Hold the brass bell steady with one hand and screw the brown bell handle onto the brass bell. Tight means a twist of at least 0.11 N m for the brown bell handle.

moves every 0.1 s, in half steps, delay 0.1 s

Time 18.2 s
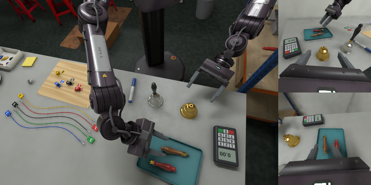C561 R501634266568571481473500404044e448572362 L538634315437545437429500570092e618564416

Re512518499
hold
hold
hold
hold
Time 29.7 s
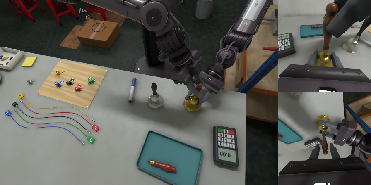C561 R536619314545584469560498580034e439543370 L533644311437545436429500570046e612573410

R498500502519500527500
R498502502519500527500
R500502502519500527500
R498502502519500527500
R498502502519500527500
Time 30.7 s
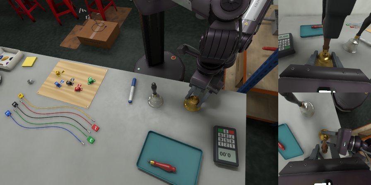C561 R536620314501600500559500581034e487544376 L533644311437545436429500570046e612573410

R494498504498408500500
R494500504500404500500
R496500502500404500500
R500500502500406500500
R498498502500406498500
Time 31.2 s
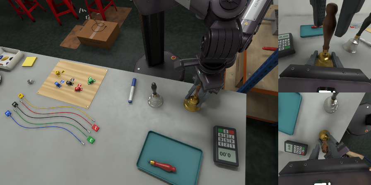C561 R536620314500600500479500598034e487540379 L533644311437545436429500570046e612573410

R498500504500412498500
R496500502500446500500
hold
R498500504500498500500
hold
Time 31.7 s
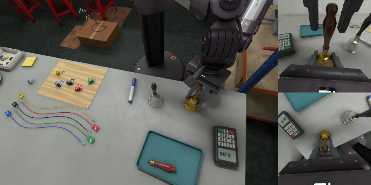C561 R536620314500600500427500568034e487540379 L533644311437545436429500570046e612573410

R496498502
R498498502500500500484
hold
hold
hold
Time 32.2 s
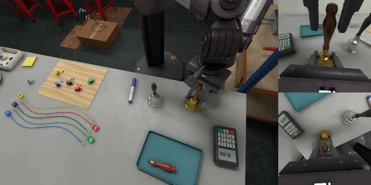C561 R536620314500600500427500568027e487540379 L533644311437545436429500570046e612573410

R496500502500508500496
R496500502500546500500
R498500502500586500500e515536489
R498500502500604500500
R498500502500608500500
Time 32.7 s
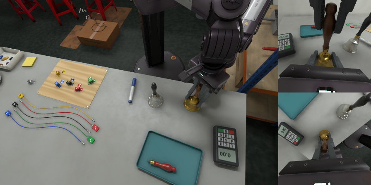C561 R536620314500600500454500589021e488542377 L533644311437545436429500570046e612573410

R496500502498608500500e510520497
R496500504498606500500e502504498
R496500504500606500500e504504500
R498500502500606500500e508506502
R498500504500606500500e506508500
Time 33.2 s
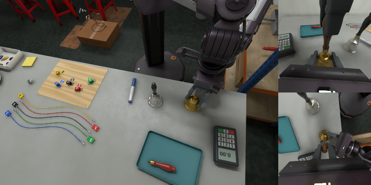C561 R536620314500600500561500579021e489546377 L533644311437545436429500570046e612573410

R498500504500608500500e506508500
R498500504500608500500e506508500
R498500504500606500500e506508500
R498500504500606500500e506508500
R498500504500606500500e502512498
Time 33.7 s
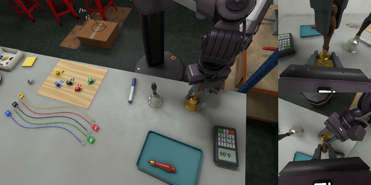C561 R536620314500600500599500489021e489546377 L533644311437545436429500570046e612573410

R498500504500608500500e506508500
R498500502500608500500e504508500
R498500502498606500500e506506500
R498500502498606500500e504508498
R498500502500606498500e504510498
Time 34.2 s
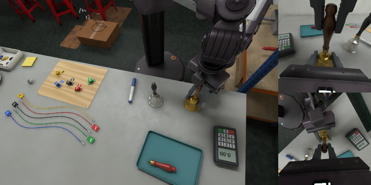C561 R536620314499600500542500409021e489546377 L533644311437545436429500570046e612573410

R498500502500608498500e506506500
R498500502500608500500e506508500
R498500502500608500500e506506500
R498500502498606500500e506508500
R498500504498606500500e506510498
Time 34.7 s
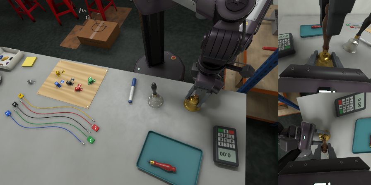C561 R536620314500600500444500417021e489546377 L533644311437545437429500570046e612573410

R498500502500608500500e506508500
R496500502500608498500e508512498
R498500502500606500500e510522499
R498500502500600500510e510520499
R498500502498564500500
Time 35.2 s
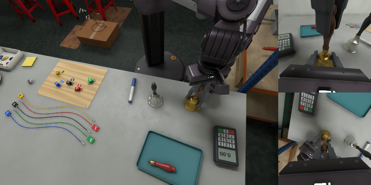C561 R536620314500600500400500495021e490547376 L533644311437545436429500570046e612573410

R496500502498524498500
hold
hold
hold
R498500504500500500500
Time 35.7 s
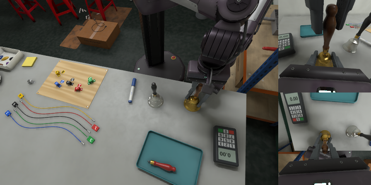C561 R536620314500600500403500524031e490548376 L533644311437545437429500570046e612573410

hold
hold
R494500504
hold
R496500504500492500500
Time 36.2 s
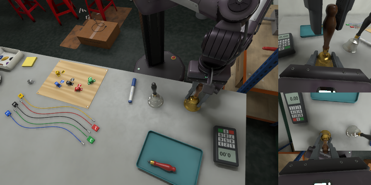C561 R536620313500600500403500524031e490548376 L533644311437545437429500570046e612573410

R496500506500454500500
R496500506500414500500
R494498504500396500500
R496498504500394500500
R496498502500394500500
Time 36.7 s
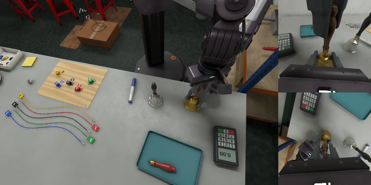C561 R536620314500600500405500469031e488544377 L533644311437545436429500570046e612573410

R496500502500394500500e502496504
R498500504500394500500
R498498502500392498500
R498498502500394498500
R498500502500394500500
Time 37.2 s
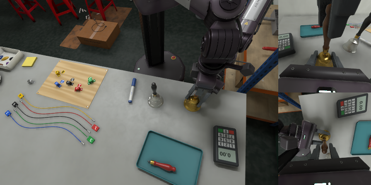C561 R536620314500600500487500401031e486539379 L533644311437545436429500570046e612573410

R498500504500394500500
R498498504500392500500
R496498502500392500500
R498500502500394500500
R498500502500394500500
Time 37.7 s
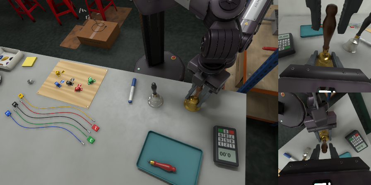C561 R536620314500600500578500438031e487540379 L533644311437545436429500570046e612573410

R498500502500392500500
R496500502500392498500
R496498504500392498500
R496498502498394500500
R498498502498394500500
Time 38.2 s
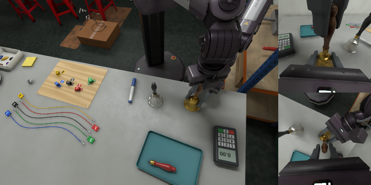C561 R536620314500600500593500536031e487539379 L533644311437545436429500570046e612573410

R498500504500394500500
R498500502500392500500
R498500502500392500500
R498498502500394500500
R496498504500394500500
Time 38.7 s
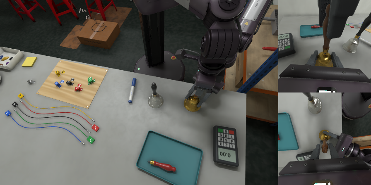C561 R536620314500600500518500598031e487539379 L533644311437545436429500570046e612573410

R496498504500392500500
R496498502500392500500
R498500502500400500500
R498500502500440500500
R498500502500480500500
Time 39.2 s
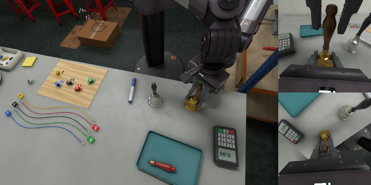C561 R536620314500600500433500575031e486539379 L533644311437545436429500570046e612573410

hold
R496500504500500500488
hold
hold
R498498502
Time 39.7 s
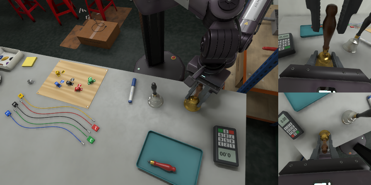C561 R536620314500600500427500568022e486539379 L533644311437545436429500570046e612573410

R498498502500508500496e512520495
R498498502500546500500
R498498502500586500500
R498498502500604500500
R498498502500608498500
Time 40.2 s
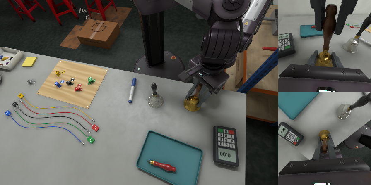C561 R536620314499600500463500593021e489544377 L533644311437545437429500570046e613573410

R498498502498608498500e508520494
R496498502498608500500e506510498
R496498502500606500500e506508500
R498498502500606500500e506506502
R498500504498608500500e508508500
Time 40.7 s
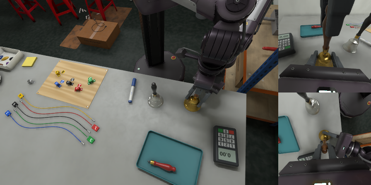C561 R536620314500600501561500579021e489546376 L533644311437545436429500570046e612573410

R498500504498606500500e508506500
R496500502500606500500e506508500
R496500502500608500500e504508500
R498500504500608500500e506508500
R498500504500608500500e506508500
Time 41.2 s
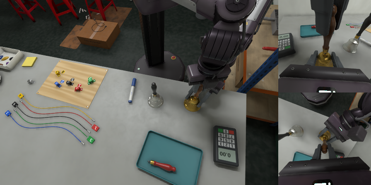C561 R536620314500600500600500499021e489546376 L533644311437545436429500570046e612573410

R498500504500606500500e506508500
R496500502500606500500e504508500
R496500502500608500500e504508500
R496500502498608500500e504510498
R498500502498606500500e502510498
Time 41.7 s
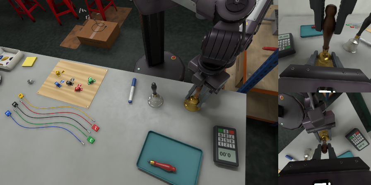C561 R536620314500600501551501414021e489546376 L533644311437545436429500570046e612573410

R496500502500606500500e504508500
R496500502500608500500e504508500
R496500502500608500500e506506500
R498500502500606500500e506508500
R498500504498606500500e506506500
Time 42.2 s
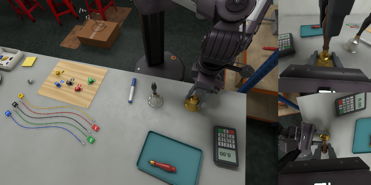C561 R536620314500600500453500412021e489546376 L533644311437545436429500570046e612573410

R498500504498608500500e504508500
R496500502500608498500e508514498
R496500502500608498500e514516499
R498500504500600500510
R498500504500562500500e508518498
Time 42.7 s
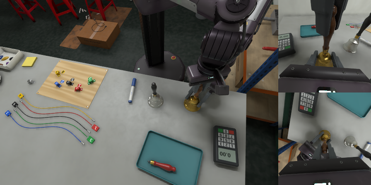C561 R536620314500600500400500505021e491549376 L533644311437545436429500570046e612573410

R496500502498524498500
R496500502
R496500504500500500500
hold
hold
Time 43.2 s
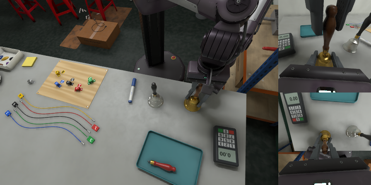C561 R536620313500600500403500524031e490549376 L533644311437545436429500570046e612573410

hold
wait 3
R494500506
R492500508
hold
hold
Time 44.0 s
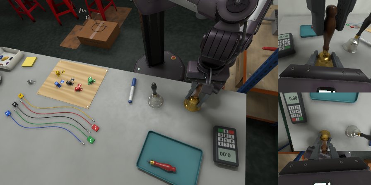C561 R535620314500600500403500524031e489548375 L533644311437545436429500570046e612573410

hold
R496500504500454500500
R496500504500408500500
R496500504500396500500
R496500504500394500500
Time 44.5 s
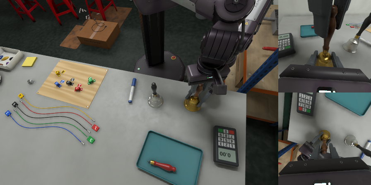C561 R535621314500600500405500470031e488544376 L533644311437545436429500570046e612573410

R496498504500392500500
R496498502500394500500e502500502
R498500502500394500500e506512498
R498500502500394500500e506512498
R496500504500394500500e506508498
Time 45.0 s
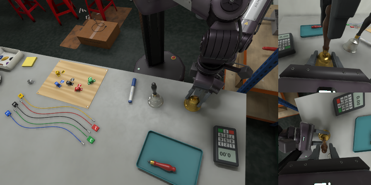C561 R535620314500600500477500403031e487542377 L533644311437545436429500570046e613573410

R496500504500392500500e506508498
R498500504500392500500e506506500
R498500504500394500500e508506500
R496498502500394500500e508506500
R496498502500392500500e506510498
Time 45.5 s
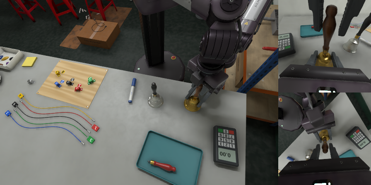C561 R535621314500600500571500430031e486541377 L533644311437545436429500570046e612573410

R498498502500392500500e508508500
R498500502500394500500e506506500
R496500504500394500500e506506500
R496498504500392500500e506506500
R498498502500392500500e506506500
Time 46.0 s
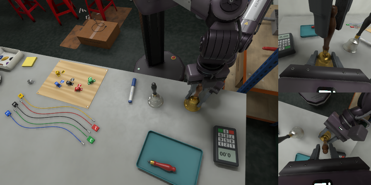C561 R535621314500600500599500515031e487541377 L533644311437545436429500570046e612573410

R498498502500394498500e506508498
R498500502500394498500e504508498
R496500502500392500500e506506500
R496498504500392500500e508506500
R498498504500394500500e506508498
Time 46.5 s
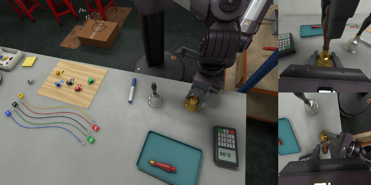C561 R535620314500600500527500596031e486541378 L533644311437545436429500570046e612573410

R498500502500394500500e504510498
R496500502500392500500e506508500
R496500504500392500500
R498498504500400500500
R496498502500440500500
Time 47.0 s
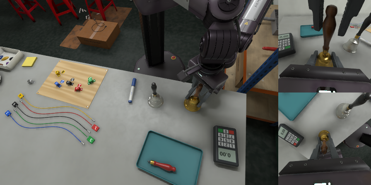C561 R535620314500600500440500580031e486539378 L533644311437545436429500570046e613573410

R498500502500480500500
R498500502
R498500502500500500488
hold
hold
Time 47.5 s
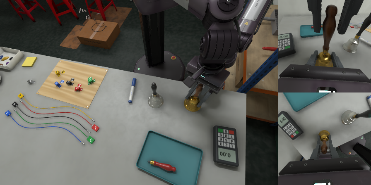C561 R535621314499600500427500568025e486539379 L533644311437545436429500570046e613573410

hold
R496498504500508498496
R496498504500546498500
R496498504500588500500
R498498502500604500500e519540487
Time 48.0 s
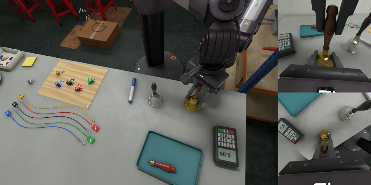C561 R535621314500600500455500589021e486541377 L533644311437545437429500570046e613573410

R498498502500606500500
R496498504500606500500e514526495
R496498504498606500500e508512498
R496498504500606500500e506510500
R496498502500608500500e506506502
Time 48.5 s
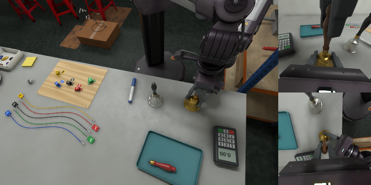C561 R535621314500600501552500585021e488546376 L533644311437545437429500570046e612573410

R496498502500608500500e506506502
R496500502498606500500e508506500
R496500502498606502500e508508500
R496500502500608500500e508508500
R494500504500608500500e508510500
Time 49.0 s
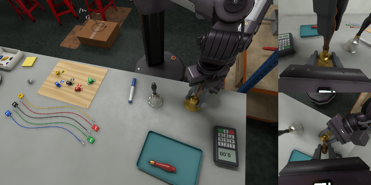C561 R536621314500600500600500499021e488546376 L533644311437545437429500570046e612573410

R494500504500606500500e508508500 L500504502
R494500504500606500500e510504500
R496500504500608502500e510506502
R496500504500608502500e510506502
R494500504500606500500e508508500
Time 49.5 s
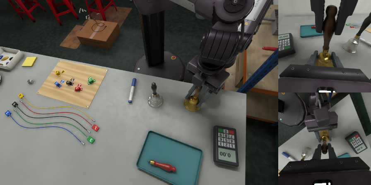C561 R536621314500600500551500414021e488546376 L533644311437545436429500570046e612573410

R494500504500606500500e506510500
R494500504500608500500e508508500
R494500504500608500500e510506500
R494500504500608500500e508506500
R494500504500608500500e508506500
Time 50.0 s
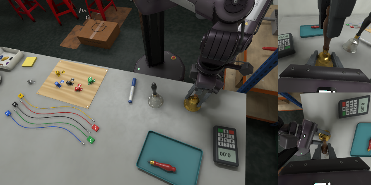C561 R536621314500600500453500412021e488546376 L533644311437545436429500570046e612573410

R494500504500606500500e508508500
R494500504500606500500e510510500
R496500504500608500500e512512501
R496500504500608502500e512514501
R496500504500600500510
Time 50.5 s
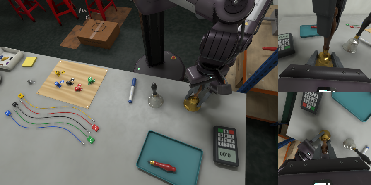C561 R536621314500600500401500485021e488547376 L533644311437545437429500570046e612573410

R494500504500562500500
R494500506500524500500
hold
hold
hold
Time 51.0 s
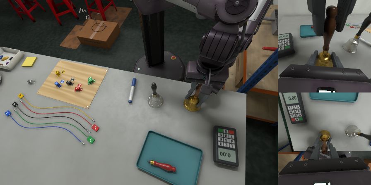C561 R535621314500600500403500524031e489549375 L533644311437545436429500570046e612573410

hold
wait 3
R498500504500454500500
R498500504500408500500
R496498504500394500500e492472510
R494500504500394500500
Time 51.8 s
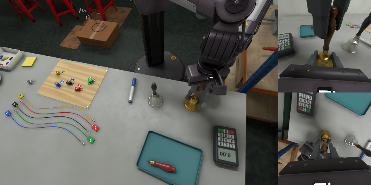C561 R536621314500600500405500469031e488544376 L533644311437545436429500570046e612573410

R494500504500394500500e498490504
R498498504500394498500e504506498
R498500502500394500500e506508500
R498500502500394500500e508504502
R498498504500392500500e506506500
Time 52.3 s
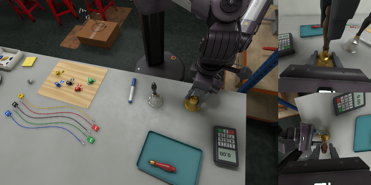C561 R535621314500600500477500403031e487542377 L533644311437545436429500570046e612573410

R498500504500392500500e506510498
R498500502500394500500e506508500
R496500502500394500500e508508500
R496500504500394500500e504508498
R498500504500392500500e506506500
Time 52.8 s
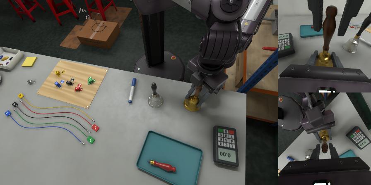C561 R535621314500600500571500430031e487542377 L533644311437545436429500570046e612573410

R498500502500392500500e504506500
R498498502500394498500e504508498
R496498502500394498500e504508498
R496500502500392500500e506508500
R498500502498392500500e506506500
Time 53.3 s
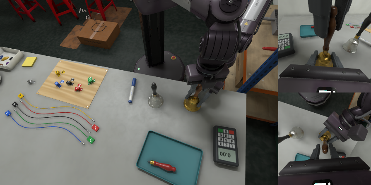C561 R535621314500600501599500515031e486542377 L533644311437545436429500570046e612573410

R498498504500394500500e506506500
R496498502500394500500e506504500
R498498502500392498500e506508498
R498500504500392500500e506510498
R498500502500394500500e506508500
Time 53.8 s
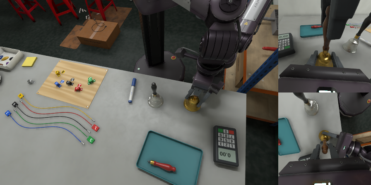C561 R535621314500600500537500593031e486541377 L533644311437545436429500570046e612573410

R498498502500394500500e506506500
R496498504500392500500e506508498
R496500504500392500500
R498500502500402500500e504498504
R496498502500440500500
